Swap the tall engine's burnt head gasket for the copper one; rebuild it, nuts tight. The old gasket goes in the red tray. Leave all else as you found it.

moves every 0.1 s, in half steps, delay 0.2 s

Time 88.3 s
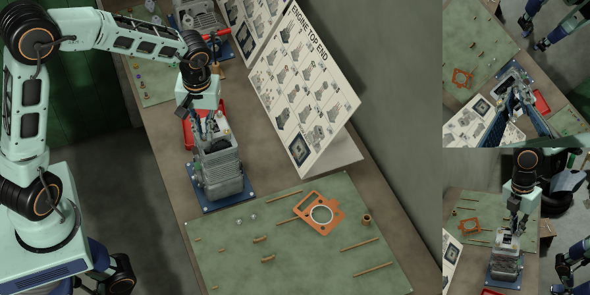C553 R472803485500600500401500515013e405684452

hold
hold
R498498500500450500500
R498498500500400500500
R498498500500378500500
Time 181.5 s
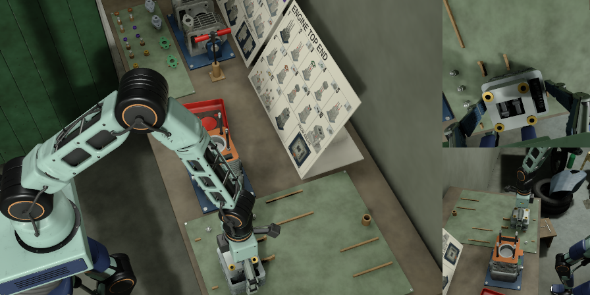C553 R491859421499600500533500406123e453710432

R500500498500500500490
R500500498500500500490
R500500500500500500490
hold
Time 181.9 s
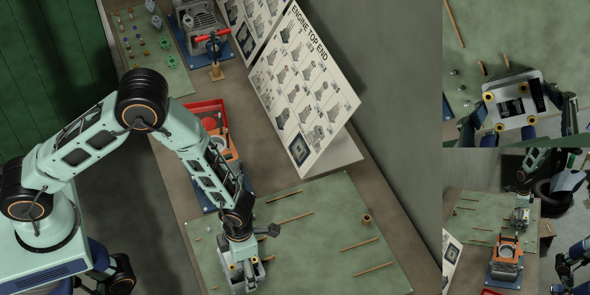C553 R491859422499600500533500406113e453710432

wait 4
R500494500
R500488500
R500476500
R502462500
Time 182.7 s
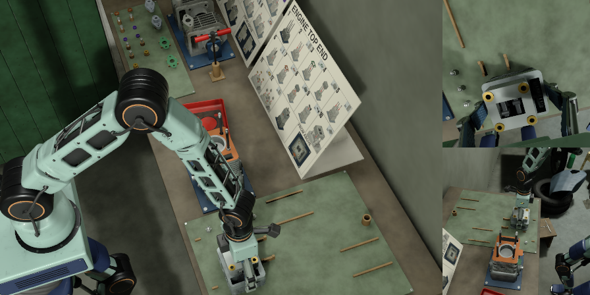C553 R491859421499600500533500406113e452710432

R502444500
R498424500
R497414503
R496416509
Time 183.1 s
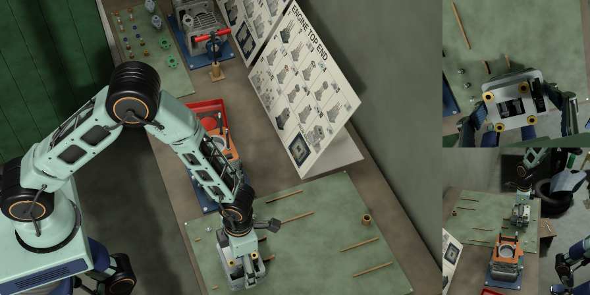C553 R491849422499600500533500406113e446704433

R497422516
R496422520
R493424525
R492424529e450470516
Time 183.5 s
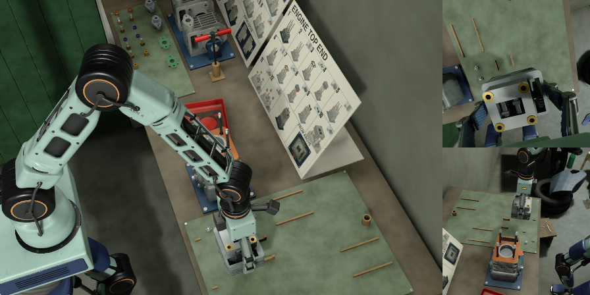C553 R491833425499600500533500406113e435695435

R493426533e450474514
R493426533
R494426529500500498500
R494426529
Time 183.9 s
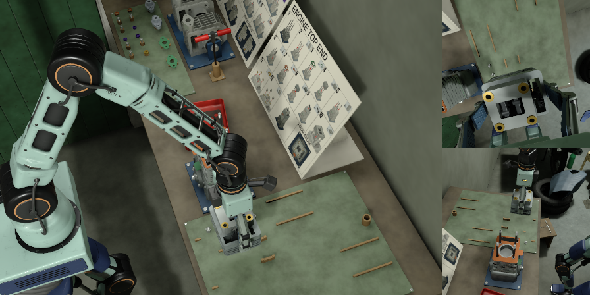C553 R489818432499600500533500406113e424688438

R491426533
R491428535
R490436537
R491442541
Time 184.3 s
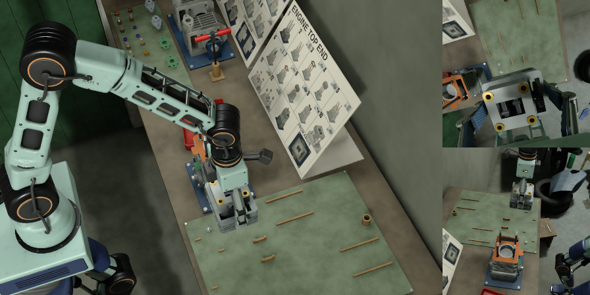C553 R488804439500600500533500406113e414684437

R490452549
R488460555500500500500
R485470560
R484478566
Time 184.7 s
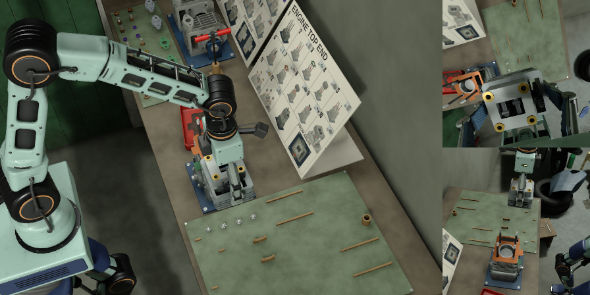C553 R486795449500600499533499405113e409682437

R483484570
R483490570
R483492570
R483492572
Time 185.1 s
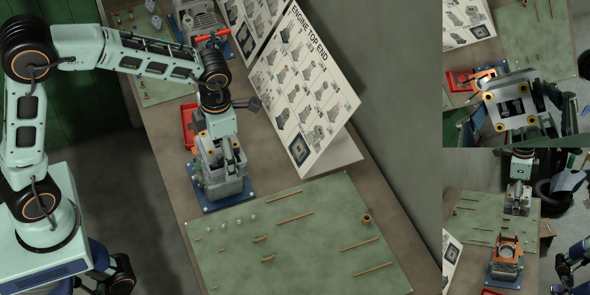C553 R483793464500600499533499405113e408682440

R482490574
R483490572
R483490568
R487492559
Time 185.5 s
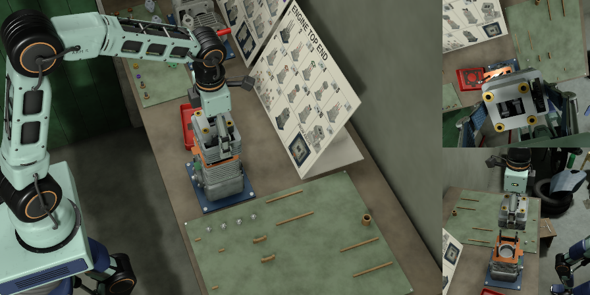C553 R479793480500600499533499405113e408683445

R490496547
R491500531
R495506515
R499506506
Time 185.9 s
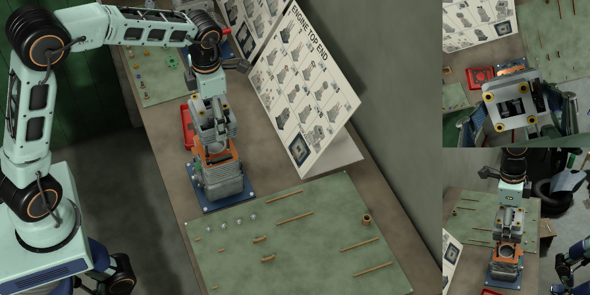C553 R477795490500600499533499405113e410685449

R498502500
hold
R498490498
hold
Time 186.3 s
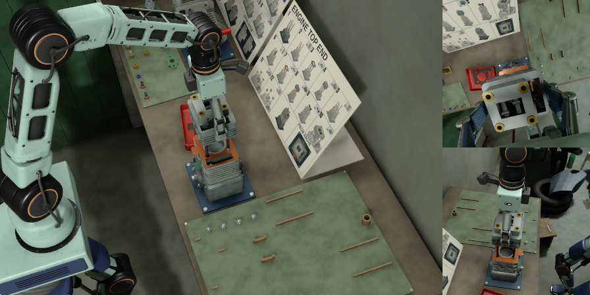C553 R477797491500600500533500405113e410686450

hold
hold
hold
R498490498
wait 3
R498498500
R498506500502500500500
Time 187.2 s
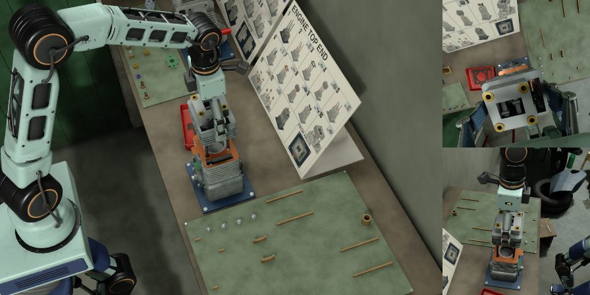C553 R477797491500600500533500406113e410685450

R498508500
R498504500
R498502502
R498502502
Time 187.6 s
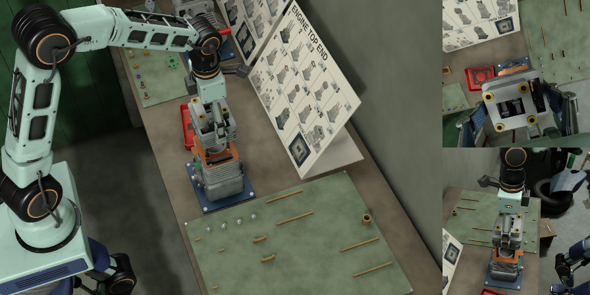C553 R477800491500600500533500406113e411686450

R500506500
R498512498
R498514498
R498512500
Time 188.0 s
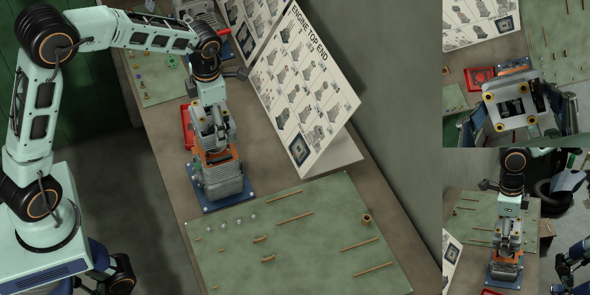C553 R477804491500600500533500405113e413687452

R498506500
R498502500
R500496500
hold
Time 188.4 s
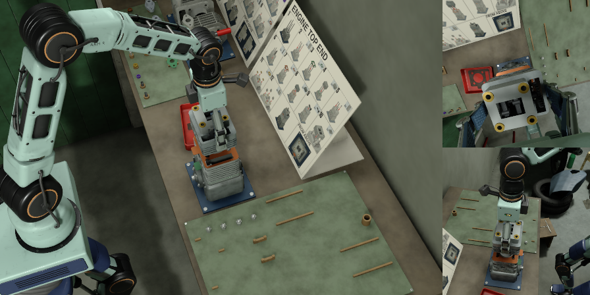C553 R477808491500600500533500405113e414688453

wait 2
R498492500
R498494500
R498496500
hold
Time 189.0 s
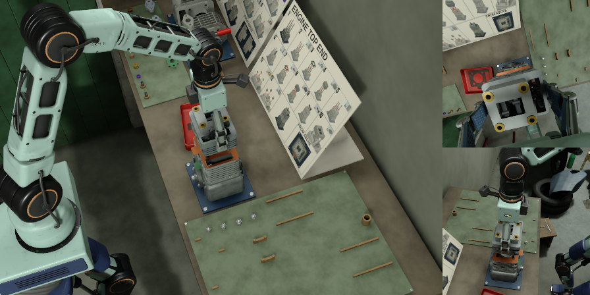C553 R477808491500600500533500405113e414688453

R498494498
R498494498
hold
hold
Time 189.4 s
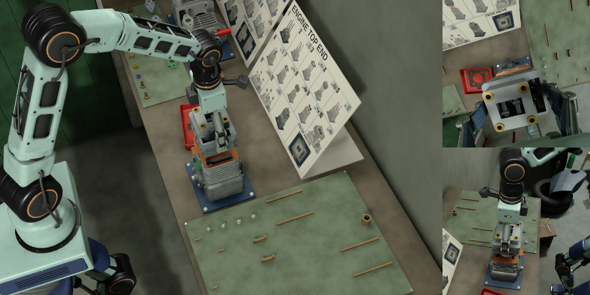C553 R477809491500600500533500405113e414688453

R500492500500500500500
hold
R500490502
R496490501
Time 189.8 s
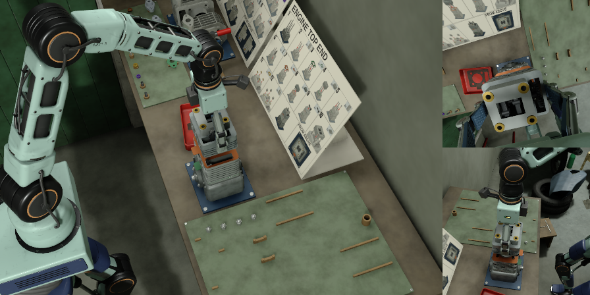C553 R477809491500600500533500406113e415688454

hold
R495490497
R497490495
R499490496
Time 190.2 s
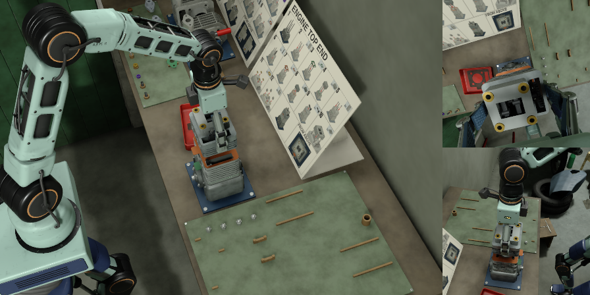C553 R477809491500600500533500406113e415688453

hold
R500490500
R498490500
hold
hold
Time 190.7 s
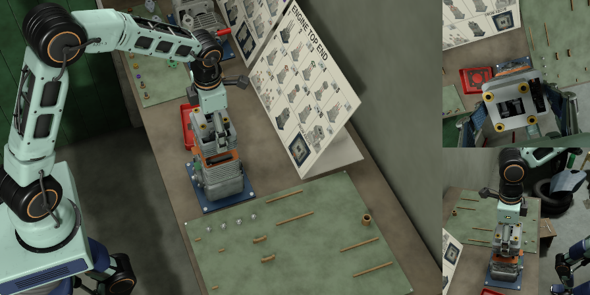C553 R477809491500600500533500406113e415688454

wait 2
R498496500
R498500500
R498504498
R498502498
R498500498
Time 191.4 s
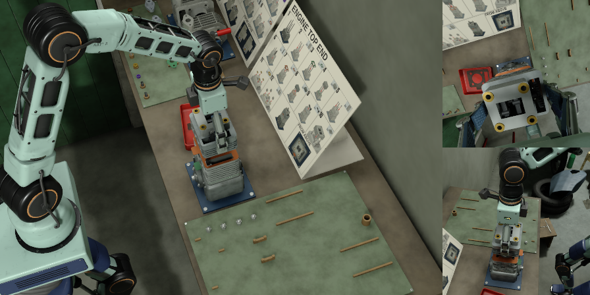C553 R477811491500600500533500406113e415689454

R498498500
R498498500
R498498500
R498498498
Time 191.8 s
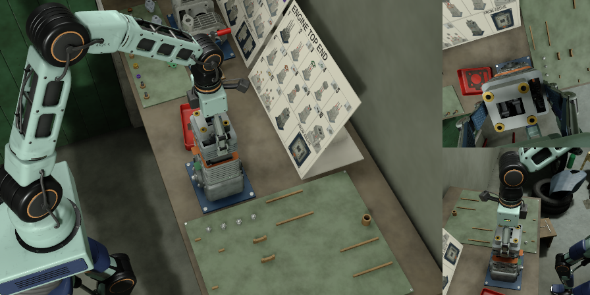C553 R477813491500600500533500406113e416689455

R498498498e500504508
R498500500
R498500500
R498500498
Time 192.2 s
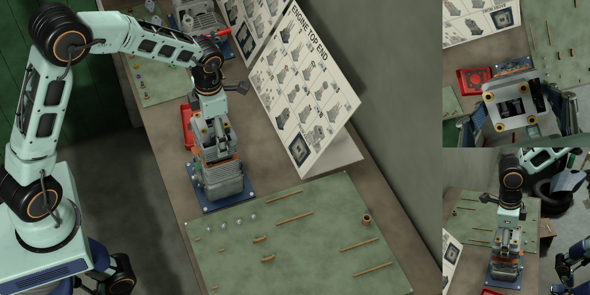C553 R477815491500600500533500406113e416690456

R498498498
R498500500
R498500500
R498500500
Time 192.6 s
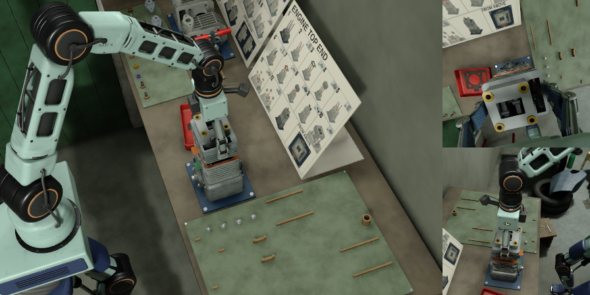C553 R477816491500600500533500406113e417691457

R498498500
hold
hold
hold
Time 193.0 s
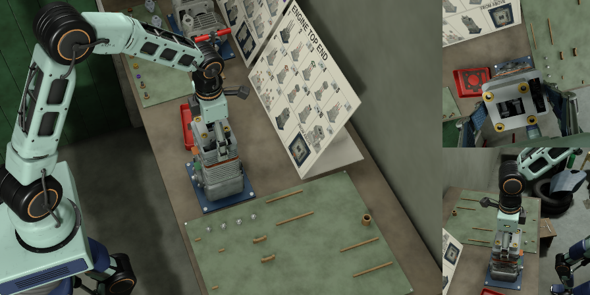C553 R477818491500600500533500406113e418691458

R498492500
hold
R500494500
R500494498
R500494498
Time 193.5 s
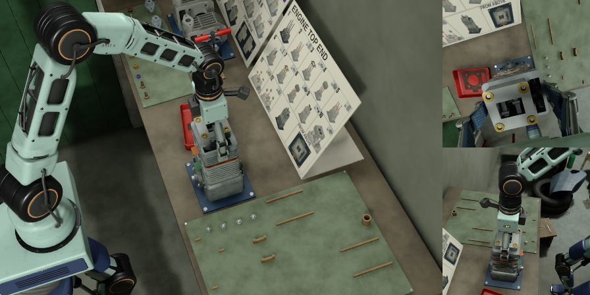C553 R477819491500600500533500406113e418692458

R498494500
hold
hold
hold
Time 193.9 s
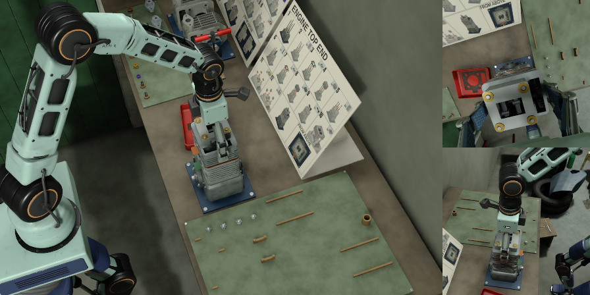C553 R477820491500600500533500406113e418692458

R498494498
R498496498
R498498500500500502500
R498506500500500502521
hold
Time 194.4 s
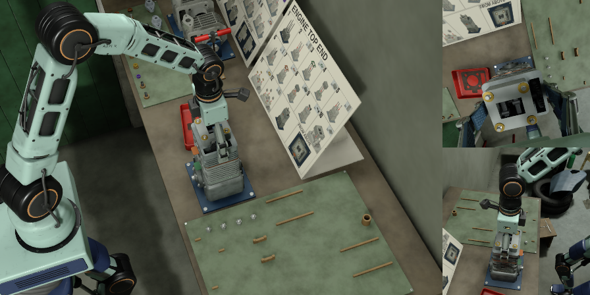C553 R477820491500600500533500406113e419692458

hold
hold
hold
hold
